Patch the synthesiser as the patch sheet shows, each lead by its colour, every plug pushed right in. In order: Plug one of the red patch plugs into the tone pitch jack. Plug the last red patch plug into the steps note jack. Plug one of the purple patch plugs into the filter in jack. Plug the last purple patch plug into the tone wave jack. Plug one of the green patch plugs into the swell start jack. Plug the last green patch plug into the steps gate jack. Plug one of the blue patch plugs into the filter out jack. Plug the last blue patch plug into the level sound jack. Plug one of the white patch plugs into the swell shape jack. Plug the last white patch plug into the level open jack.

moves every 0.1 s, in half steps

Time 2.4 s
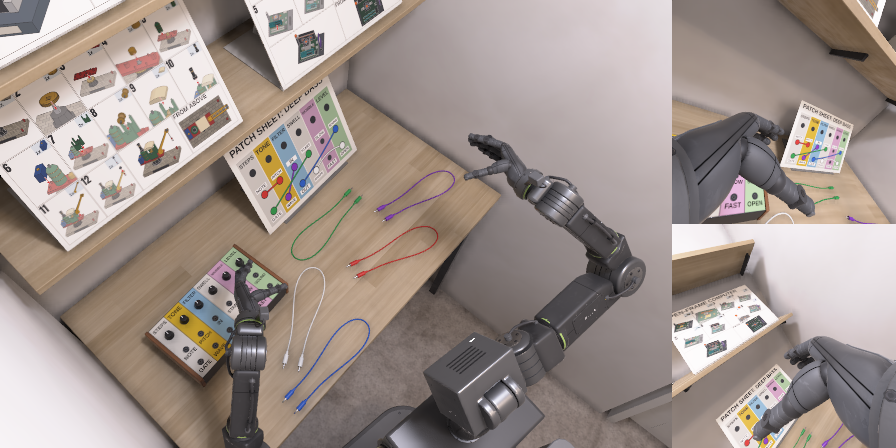C559 R583723427407529523521491597081t513490603i518589604m503590605r489590602l476588586e672766383 L475780383555532577582494443081t513510603i518411604m503411605r489410602l476412586e470824288

R500498496 L499498497
R502496496 L499496497
R501488498e500488500 L499488497e500490500
R501478498e500478500 L502478496e500478500
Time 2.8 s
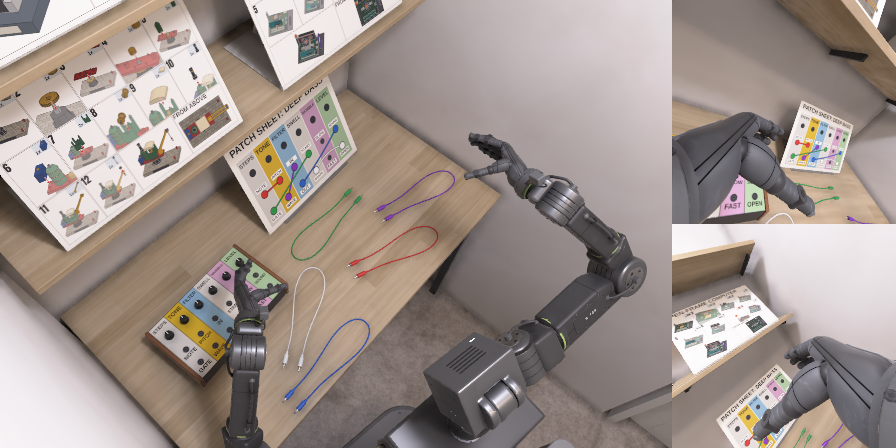C559 R583722427407529523521491597081t513490603i518589604m503590605r489590602l476588586e672766382 L475779383555533577582494443081t513510603i518411604m503411605r489410602l476412586e470824288

R499464497e499466502 L502464496e501466498
R500452496e501452498 L502452496e500454500
R500440496e503436493 L499440497e498444504
R500432496e506424487 L499434497e498438506
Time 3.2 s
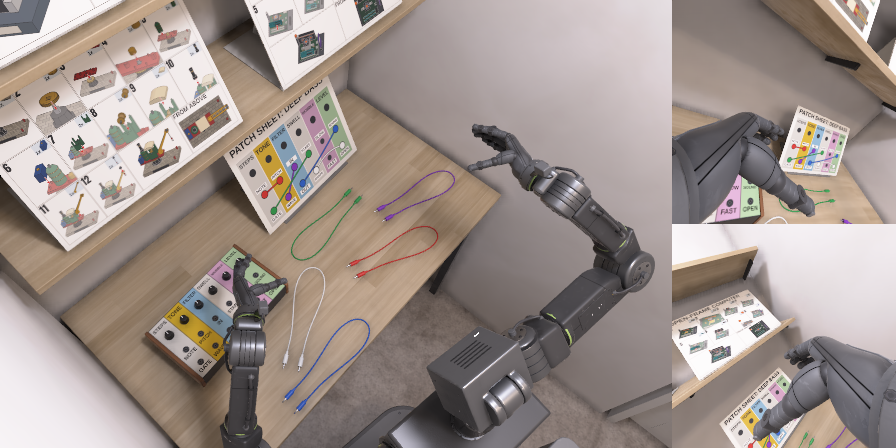C559 R583715427407529523521491597081t513490603i518589604m503590605r489590602l476588586e672758382 L475771383555533577582494443081t513510603i518411604m503411605r489410602l476412586e469817288

R500432496e505426489 L499434497e498438506
R502436496e502434494 L501438498e498442504
R502444496e500446500 L501444498e500446500
R501446498e499448502 L501446498e500446500
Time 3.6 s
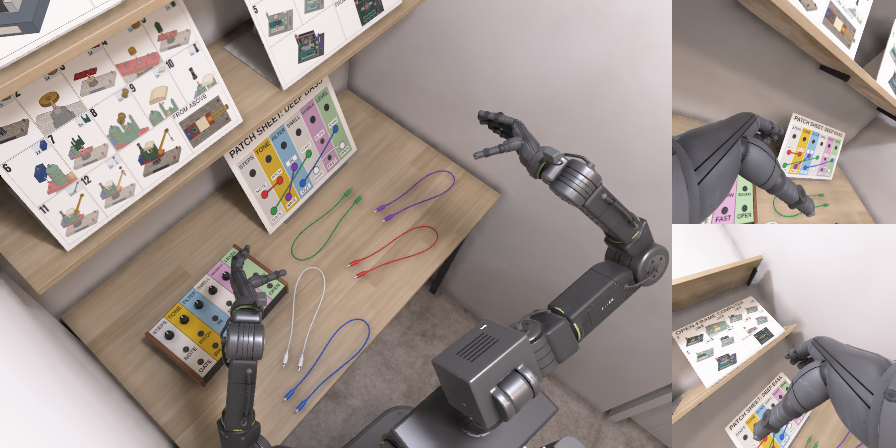C559 R583705427407529523521491597081t513490603i518589604m503590605r489590602l476588586e673747381 L475762383555532577582494443081t513510603i518411604m503411605r489410602l476412586e469807289

R499444497e500444500 L501444498e500446500
R500444496e499446502 L500446496e500446500
R500444496e501444498 L500444496e500446500
R500446496e500448500 L500446496e502448501
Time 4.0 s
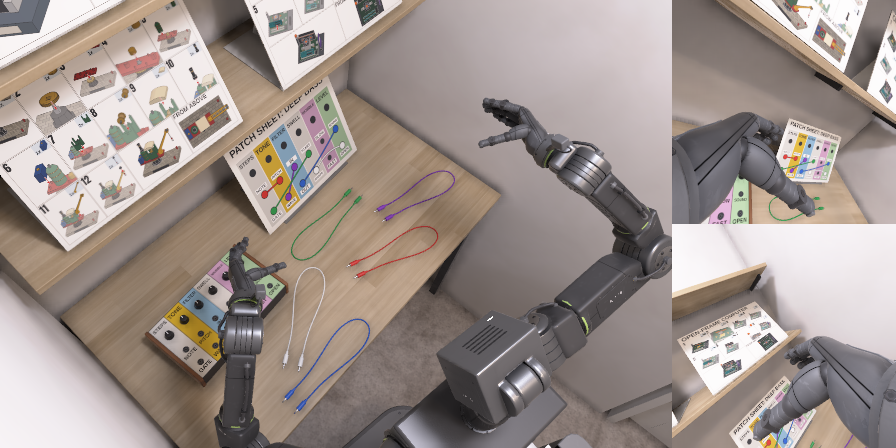C559 R583696427407529523521491597081t513490603i518589604m503590605r489590602l476588586e673738381 L475752383555533577582494443081t513510603i518411604m503411605r489410602l476412586e469798288

R502444496e501444498 L501444498e502446501
R502444496e500444500 L501444498e502444501
R502442496e499444502 L501444498e501444498
R499442497e500442500 L500442496e500442500
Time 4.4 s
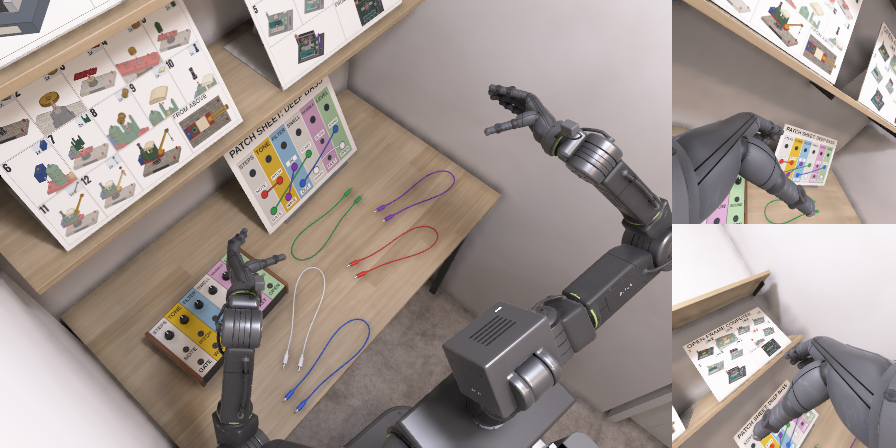C559 R583686427407529523521491597081t513490603i518589604m503590605r489590602l476588586e673729381 L475743383555533577582494443081t513510603i518411604m503411605r489410602l476412586e469789289

R499444497e499444502 L500442496e500444500
R500444496e500444500 L500442496e500444500
R500442496e500444500 L499442497e500444500
R502440496e501442498 L501442498e500444500
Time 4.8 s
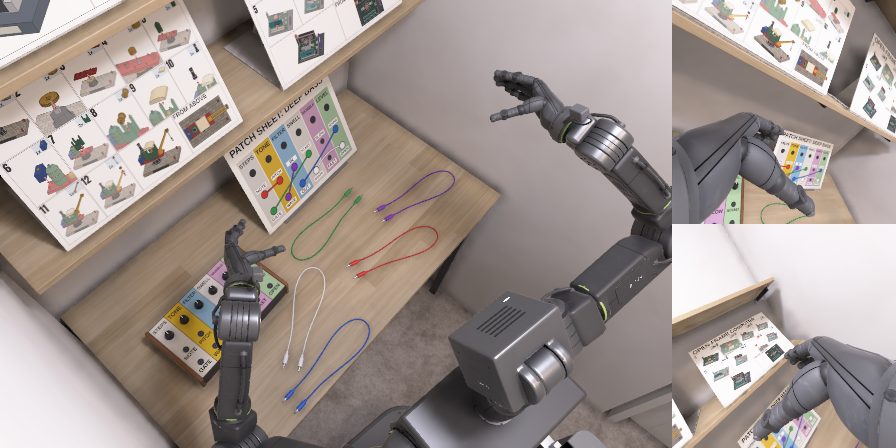C559 R583677427407529523521491597081t513490603i518589604m503590605r489590602l476588586e673720381 L475734383555532577582494443081t513510603i518411604m503411605r489410602l476412586e469780288

R502442496e500442500 L501444498e500444500
R502448496e498452506 L502448496e503448499
R500458496e494468515 L500458496e505454493
R500472496e494478513 L500470496e504468495
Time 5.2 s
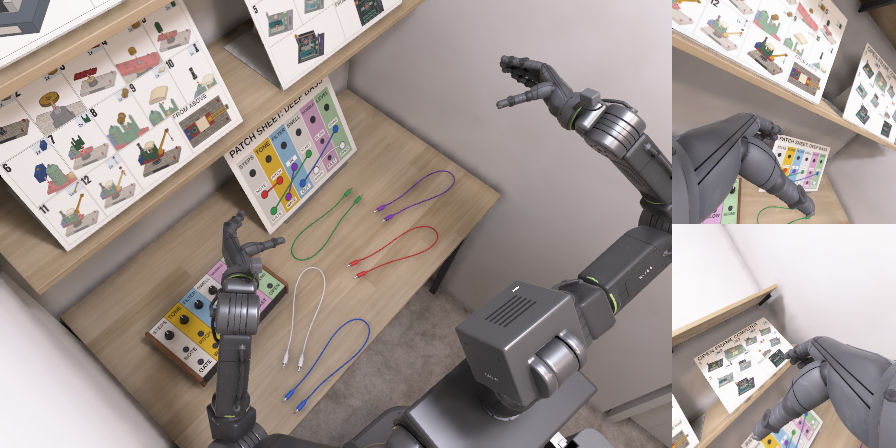C559 R583669427407529523521491597081t513490603i518589604m503590605r489590602l476588586e672712382 L475726383555532577582494443081t513510603i518411604m503411605r489410602l476412586e469771288

R499484497e497488507 L499484497
Re500492500
hold
hold
hold
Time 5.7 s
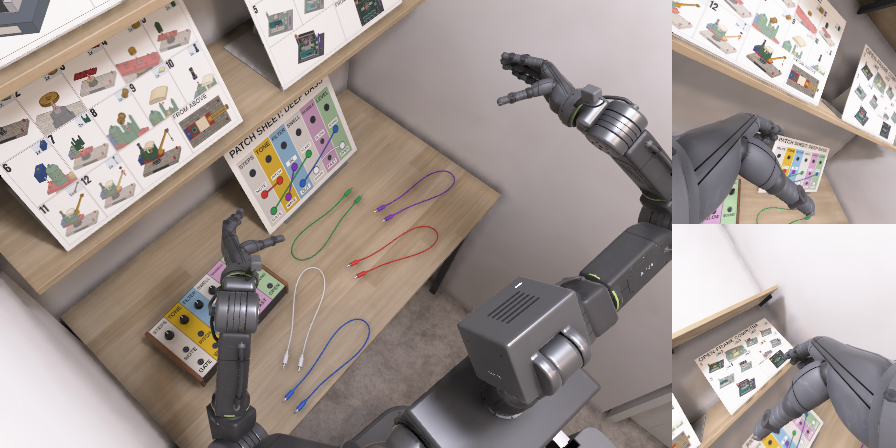C559 R583668428407529523521491597081t513490603i518589604m503590605r489590602l476588586e672711383 L475725383555533577582494443081t513510603i518411604m503411605r489410602l476412586e470769288

Rm500499500
Ri498500500m500484499r500491501l500498501
Ri496500500m500463488r500464495l502480506
Ri496500500m501452468r502446473l505455497
Ri497500500m502463463r502455456l506448474
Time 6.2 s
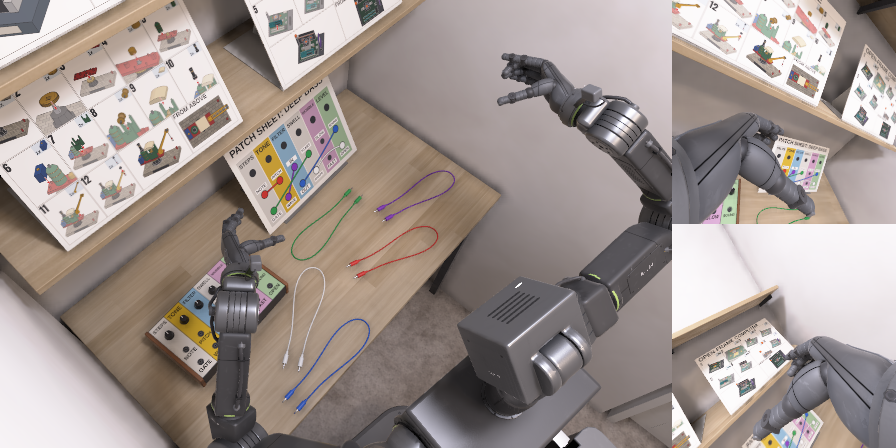C559 R583668428407529523521491597069t513490603i514589604m504554594r489555597l478568591e672711383 L475725383555533577582494443081t513510603i518411604m503411605r489410602l476412586e470769288

Rm502482472l504465460
hold
Rm500498494l500499486
Rm500500496r500500498l501500498
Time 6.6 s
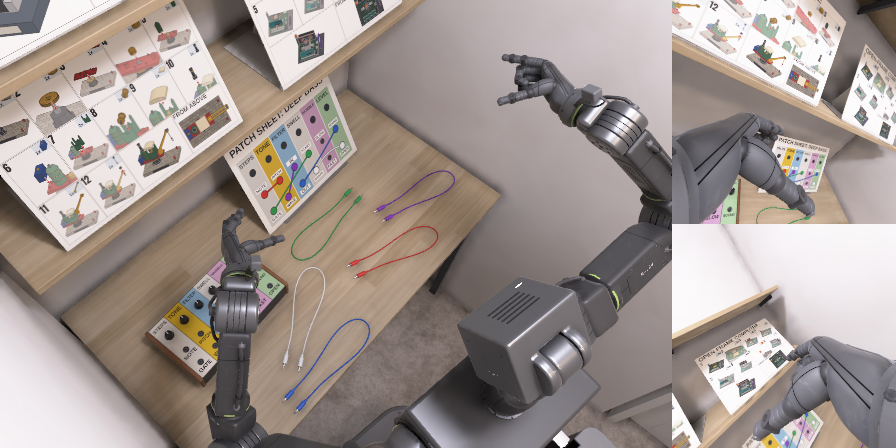C559 R583668428407529523521491597060t513489603i513589604m505536566r491533559l482532552e672711383 L475725383555532577582494443081t513510603i518411604m503411605r489410602l476412586e470769288

Rr500500498l500500498 L499504497501500503500
Rm500501498 L492526499497496512500e512518497
Rr500500498 L479566498492490529500e532542492
L465616491483484549500e558570481
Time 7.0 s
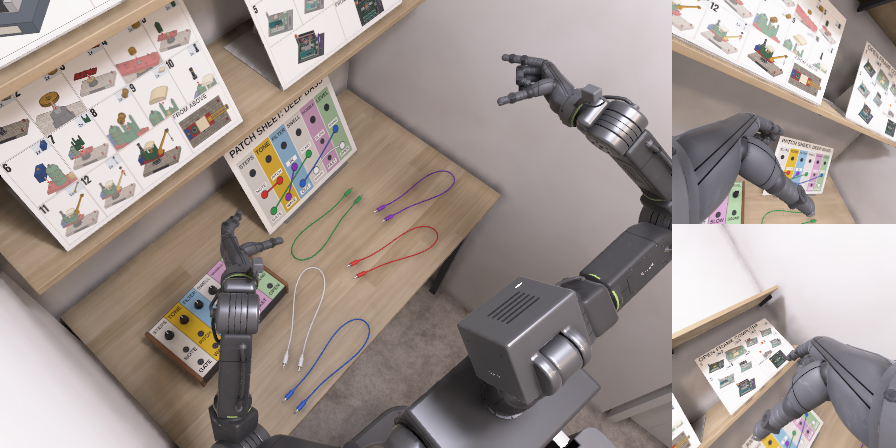C559 R583668428407529523521491597061t513489603i513589604m505537563r491533557l482532551e672711383 L474729383552537577583499445081t513510603i518411604m503410605r489410602l476412586e472771287

L453664478470478570500e586594467
Rr500500499 L445704455456474583500e614606453
L444726424439472591500e634606440
L451730392422474591500e645594430
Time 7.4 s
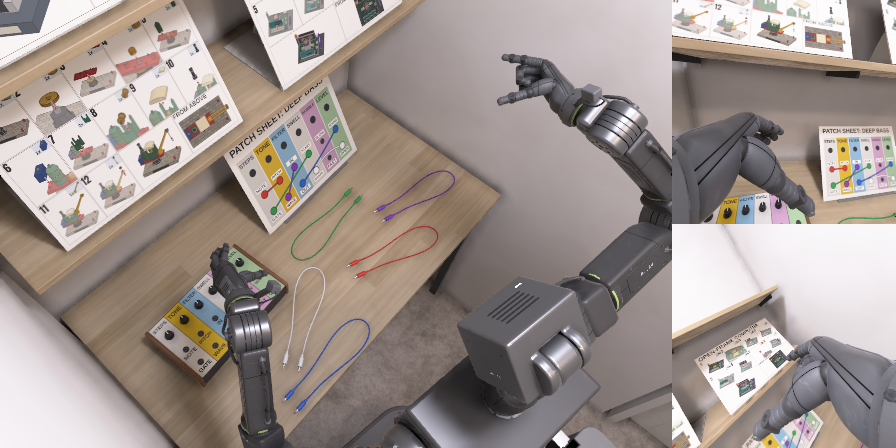C559 R583668428407529522521491597061t513489603i513589604m505537562r491533556l482532550e672711383 L464760378519568571585524453081t513510603i518411604m503410605r489410602l476412586e488787280

Rr500501499 L461712368413478582500e645574425
L474678363414484570500e631552432
L486634376426488551500e606534445
L492586412446492534500e571518465
